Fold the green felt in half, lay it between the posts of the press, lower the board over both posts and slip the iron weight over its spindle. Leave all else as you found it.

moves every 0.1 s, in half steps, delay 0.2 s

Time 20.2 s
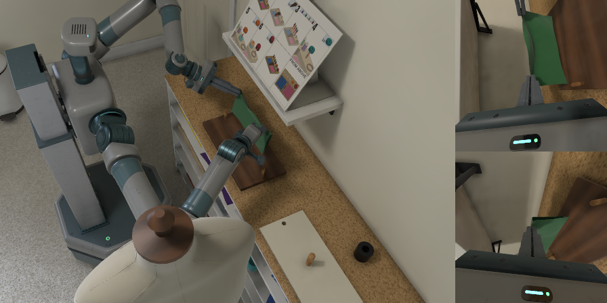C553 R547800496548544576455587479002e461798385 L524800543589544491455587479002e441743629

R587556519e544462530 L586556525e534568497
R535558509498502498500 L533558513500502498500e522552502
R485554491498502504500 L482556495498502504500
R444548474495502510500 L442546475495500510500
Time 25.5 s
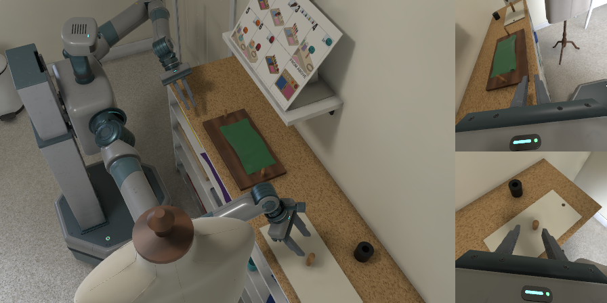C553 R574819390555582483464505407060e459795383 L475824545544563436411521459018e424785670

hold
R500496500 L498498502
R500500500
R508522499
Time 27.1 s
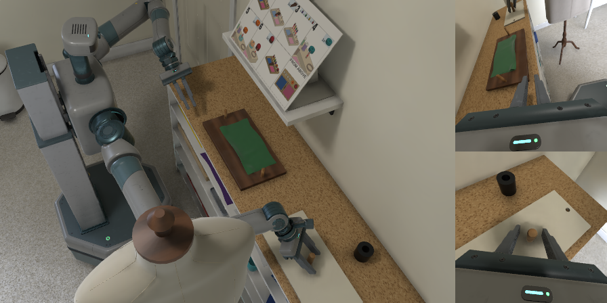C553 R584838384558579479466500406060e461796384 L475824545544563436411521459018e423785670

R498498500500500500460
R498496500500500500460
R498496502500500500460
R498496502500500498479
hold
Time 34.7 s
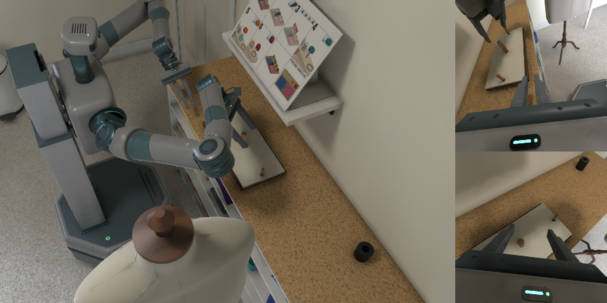C553 R534817498559578479465500406090e498756431 L474824546544563436411521459018e424785670

R615504363497500492500e446570399
R615504363497500490500e447568412
R617506363497500490500
R617504363497500490500
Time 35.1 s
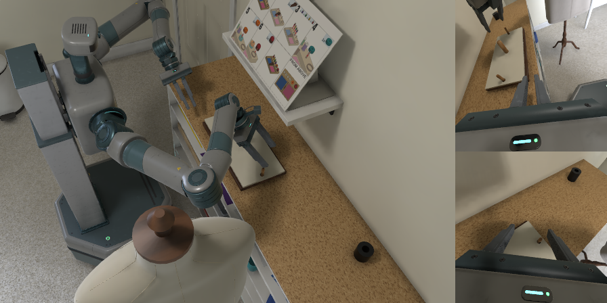C553 R552818477561576478465500406090e490767412 L475824545544563436411521459018e424785670

R615504363497500492500
R615504363497500492500
R615504363495500490500
R617504363495500490500e483526481
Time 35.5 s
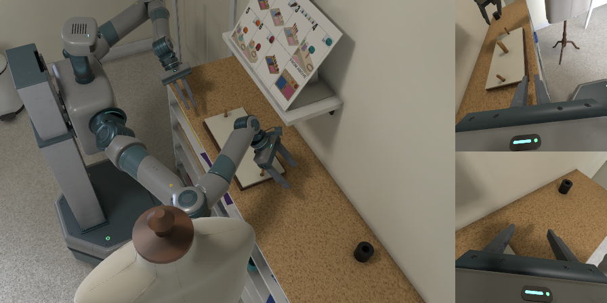C553 R571819455564573477466500406090e482777401 L475824545544563436411521459018e424785670

R617504363495500490500e491516489
R617504363497500490500e498504498
R617504365497500490500
R615502365497500490500
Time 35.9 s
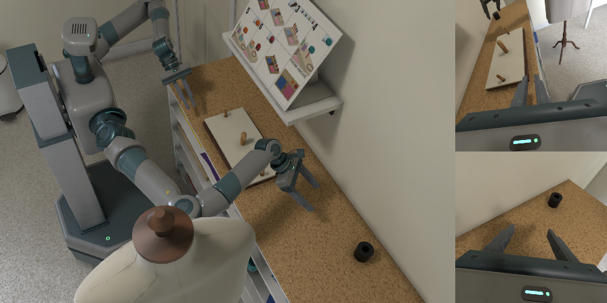C553 R589821433567570475466500406090e478782397 L475824545544563436411521459018e423785670

R615500365497500490500
R617500365497500490500
R610500370497500490500
R580498406
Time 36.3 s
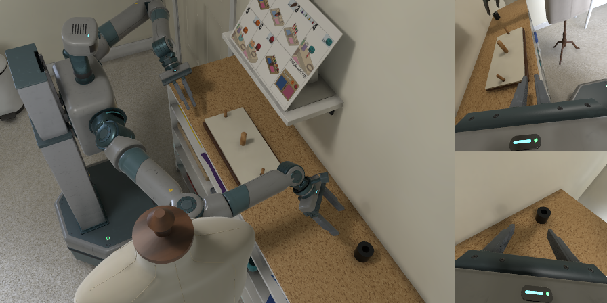C553 R607822411569568475466500406090e480782398 L475824545544563436411521459018e423785670

R544494447496500494500
R518492481
hold
hold
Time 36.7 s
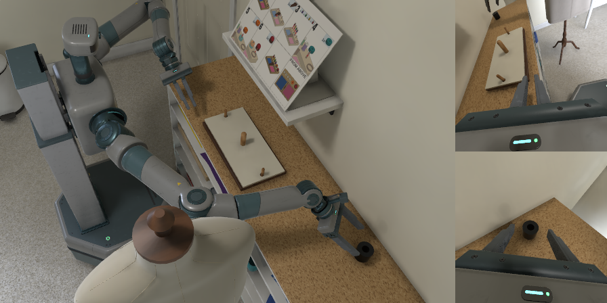C553 R619823396571565474466500406090e486781404 L475824545544563436411521459018e423785670

hold
hold
hold
hold
R498496504
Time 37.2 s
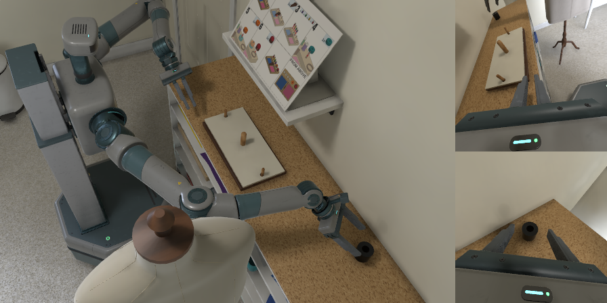C553 R620822396572564474466500406090e486781404 L475824545544563436411521459018e423785670

hold
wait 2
R512518495498500494500
R529542490495500488500
R541560485493500481500
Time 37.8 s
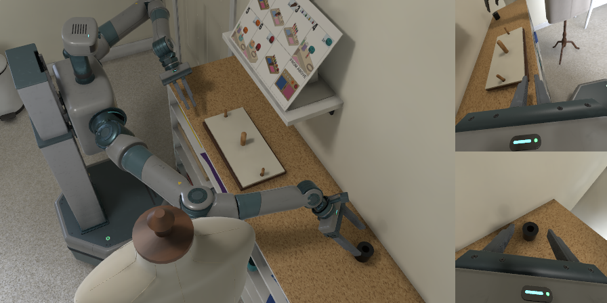C553 R620823397572564474466500406090e486781405 L475824545544563436411521459018e423785670

R545566483494500479500
R539558487
R531548490e529514534
R525540494498500496500
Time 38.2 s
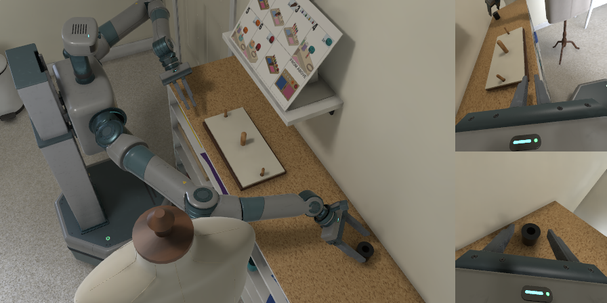C553 R627832394577557472466500406090e489785407 L475824545544563436411521459018e423785670

R519536493
R512526495
hold
hold
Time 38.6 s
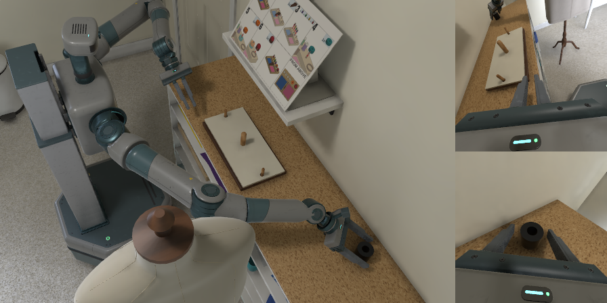C553 R631839393579555471466500406090e493787411 L475824545544563436411521459018e423785670

R498498502
hold
R496498502500500500460
R496496502500500500460
R496496500500500500460
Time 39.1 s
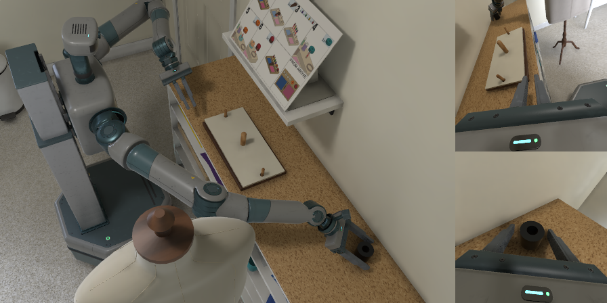C553 R632841393579555471466500406090e495788413 L475824545544563436411521459018e423785670

R498496500500500500460
R498496502500500500490
R498496502500500500490
R498496502500500500490
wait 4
R491464507
R485434515
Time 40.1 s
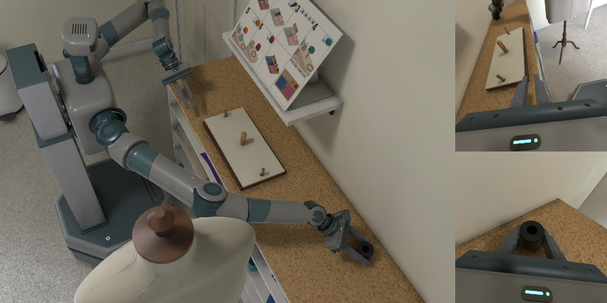C553 R632841392579555471466500406055e495788413 L475824545544563436411521459018e423785670

R465404537
R443390562
R426394578
R419400590
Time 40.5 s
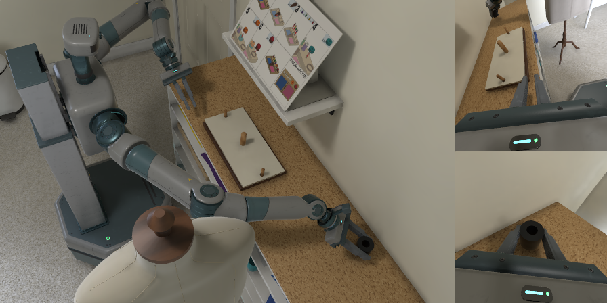C553 R629833395578555471466500406055e492785410 L475824545544563436411520459018e423785670

R414412596
R412420599
R406436603
R403448607500500498500e477496480
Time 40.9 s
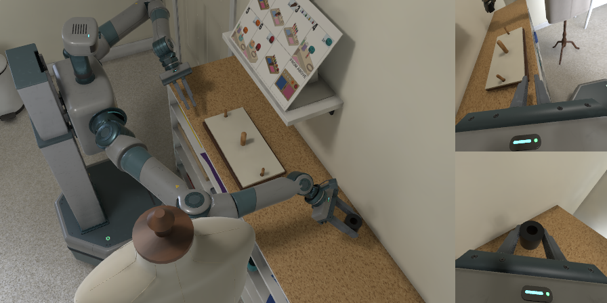C553 R617819409578555471466500406055e484782402 L475824545544563436411520459018e423785671

R399466610e487494489
R399478612e489494491
R397488614e498492500
R397490614e506490506
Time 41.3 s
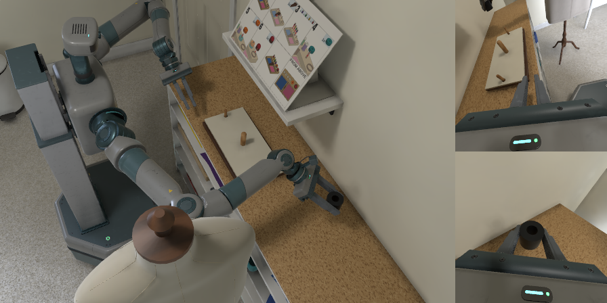C553 R603812426579555471465500406055e480782398 L475824545544563436411520459018e423785670

R399492614e513486513
R399492614e519478520
R397494614e526474528
R397494614e531470535
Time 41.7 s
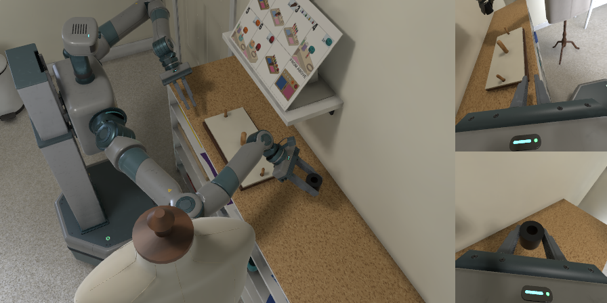C553 R587811444579554471466500406055e479781398 L475824545544563436411521459018e423785670

R397494614e538460547
R397496614e544456556
R397494614500500498500e549450568
R397496614e552448576
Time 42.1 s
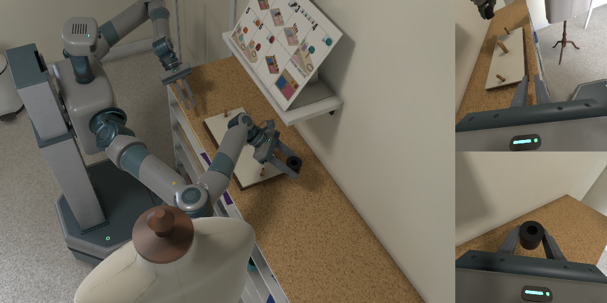C553 R572811462579554471466500406055e484777403 L475824545544563436411520459018e423785670

R397494614e555442591
R397496614
R397494614
R397496614e550420632
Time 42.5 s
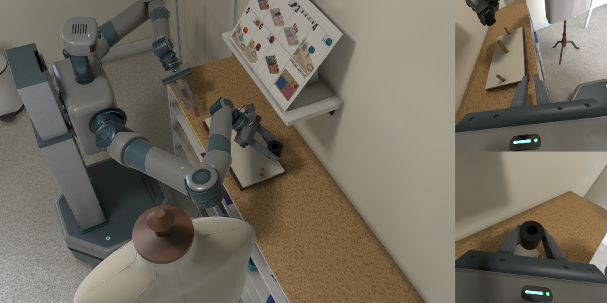C553 R556811480579554471466501406055e491769414 L475824545544563436411520459018e424785670

R397496614e534392651
R399498608e516374660
R419508584e509404635
R443518556e508446599
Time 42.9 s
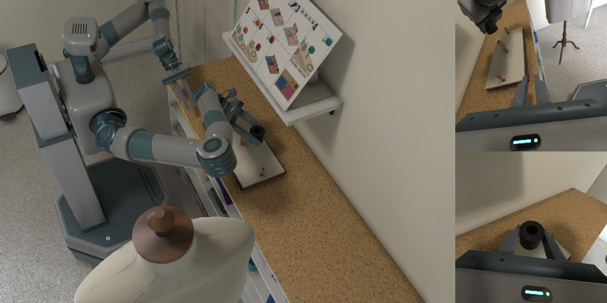C553 R541811498579554472466501406055e500757433 L475824545544563436411520459018e424785670

R470520528e510482557
Re508498527
hold
hold
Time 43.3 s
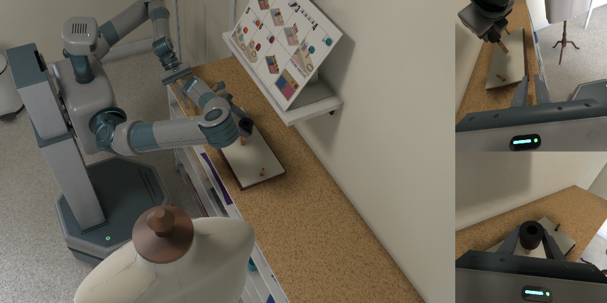C553 R533814507579554471466500406055e501746451 L475824546544563436411521459018e424785670

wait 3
R496496500
hold
hold
R496498500
R498500498498500498500
R498504498
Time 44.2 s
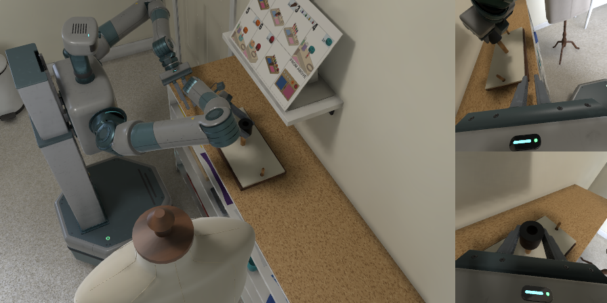C553 R533815508579554471466500406055e502746452 L475824545544563436411521459018e424785670

R498506498498500496500
R496508498
R496510500
R496510500
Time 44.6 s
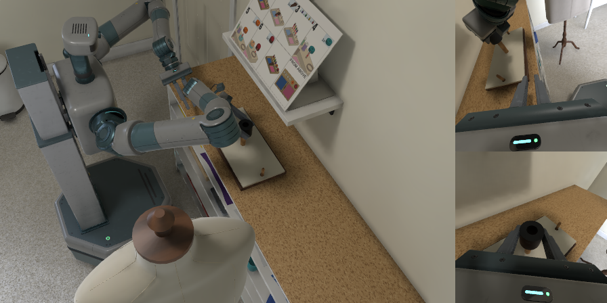C553 R533816507580553471466500406055e503747453 L475824545544563436411521459018e424785670

R496512500
R498496500
hold
R498496500
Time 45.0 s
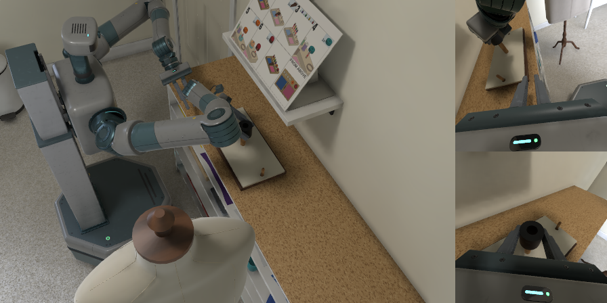C553 R533817507580552471466501406055e503747453 L474824545544563436411521459018e424785670

hold
hold
hold
R496494502
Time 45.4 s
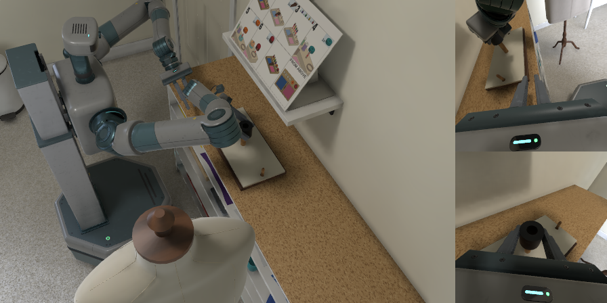C553 R533817507580553471466500406055e503748453 L475824546544563436411520459018e424785670

R494494502
R492496503
R492500501
R494504502
R496508502
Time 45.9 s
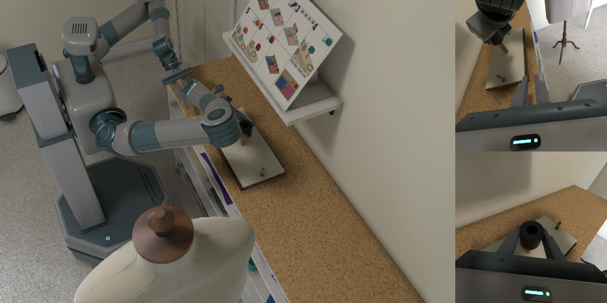C553 R533817507580552471466500406055e503747453 L475824546544563436411521459018e424785670

R496510500
R496510500
R496506500
hold
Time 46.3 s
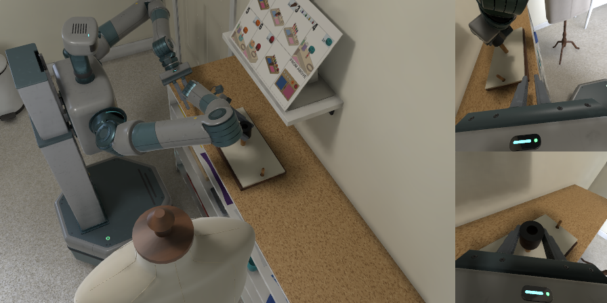C553 R532819507580552471466500406055e504748454 L475824545544563436411521459018e424785670

hold
hold
R496518502
R496540502500500500500
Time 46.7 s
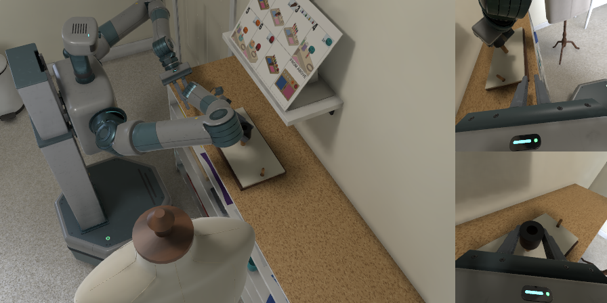C553 R532820507580552471466500406055e504749455 L475824545544563436411521459018e424785670

R496558502500500502500
R496562500
R496552500
R496540500502500500530
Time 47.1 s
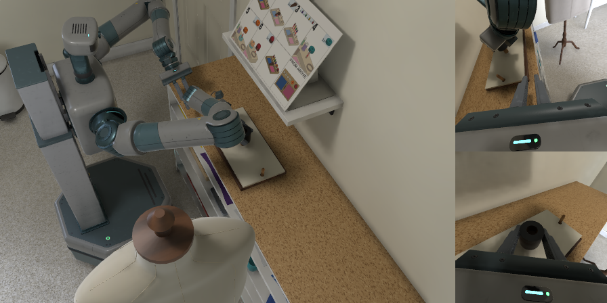C553 R532827507580553471466500406055e506753456 L475824546544563436411521459018e424785670

R496524500
hold
R498506500
hold
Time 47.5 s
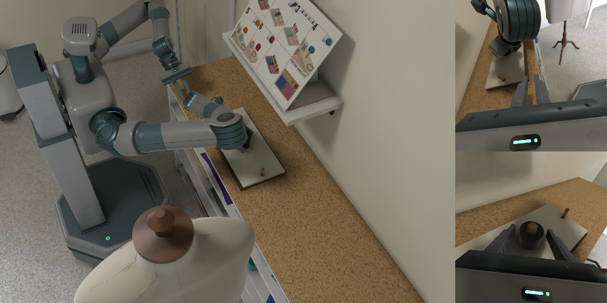C553 R532833507580553471465501406085e509758458 L475824546544563436411521459018e424785670

hold
hold
R492468501e490474497 L493486510500500500540
R484438503500500502500 L489474517500500500540
R474414496500498504500 L486462525500500500522
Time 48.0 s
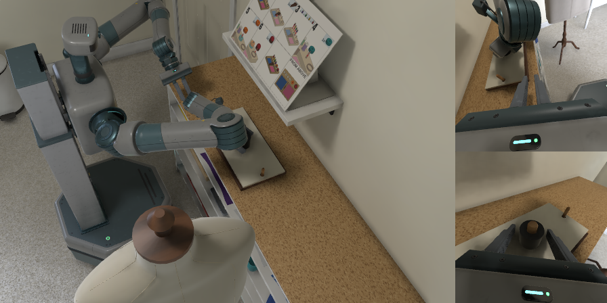C553 R532834507580553471466501406085e509758458 L475824546544563436411521459018e424785670

R465406483501498508500e452422450 L484460527
R459406461505500514500e434416417 L484458527
R450408442506500523500e423430386 L484458527
R445410430508500527500e419456361 L484458527
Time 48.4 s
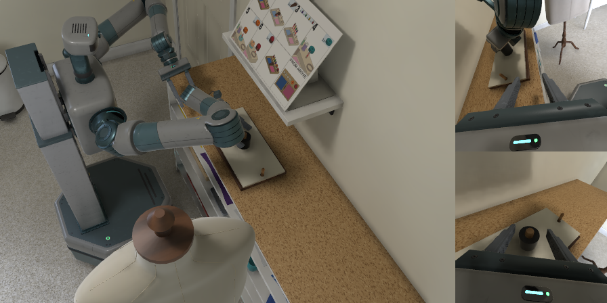C553 R529823507579555472466500406085e505750455 L473820549544563436411520459060e420782673

R445418430508500527500 L486460525
R460442449506500521500 L490472519
R476466470 L493484511
hold
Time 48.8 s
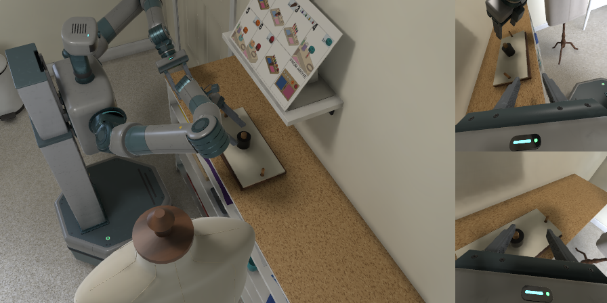C553 R521809497571566475467500406085e492741435 L471813553544563436411520459060e414778676

R496494498500500502500
hold
hold
hold
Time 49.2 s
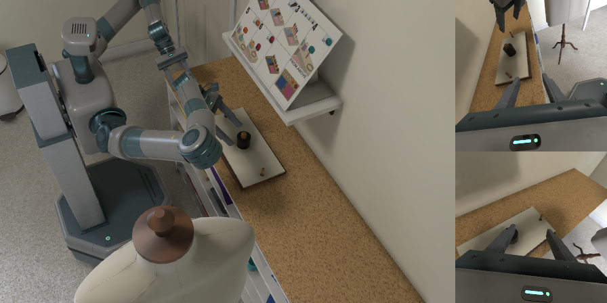C553 R519805494567570476467500406085e488741428 L470812555544563436411520459060e412777677

hold
hold
hold
hold
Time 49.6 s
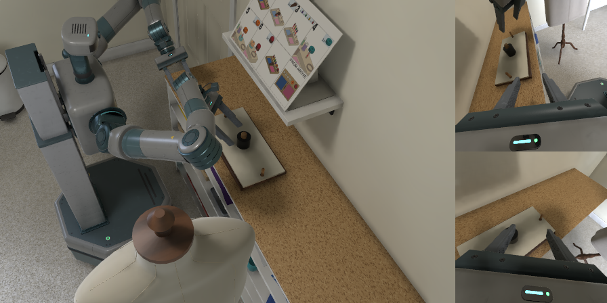C553 R518805494567570476467500406085e488741428 L470812555544563436411520459060e412777677

hold
hold
hold
hold
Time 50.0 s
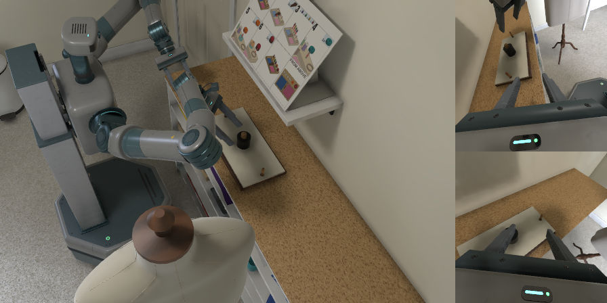C553 R519805494567570476467500406085e488741428 L470812555544563436411520459060e412777677

done
